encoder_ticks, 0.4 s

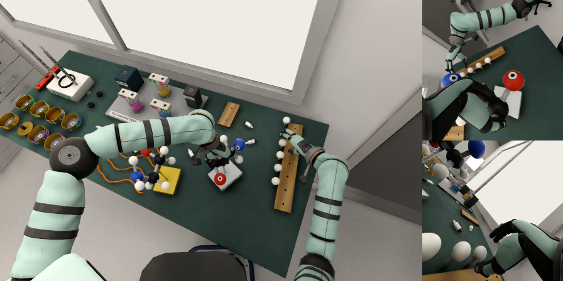R joints 14 20 23 98 85 -73 -27, 522 -342 73, 47 25 -85, 75 40 53, 53, tips 13 6 105, 18 72 106, 4 72 106. L joints 108 19 -98 76 135 -68 4, 434 -85 150, -8 40 -91, -6 91 41, 31, tips 10 -15 104, 19 -59 104, 4 -58 104. Torso joints 290. Base. Camera 148 -155 850, 46 10 -88, -2 -99 -13
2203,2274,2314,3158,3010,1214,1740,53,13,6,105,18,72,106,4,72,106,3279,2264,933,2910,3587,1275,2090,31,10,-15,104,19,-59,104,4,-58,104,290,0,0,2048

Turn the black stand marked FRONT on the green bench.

2206,2274,2314,3154,3010,1215,1739,53,13,6,104,18,72,106,4,72,105,3318,2249,878,2916,3562,1342,2295,16,11,-39,98,18,-45,101,4,-54,103,290,0,0,2048
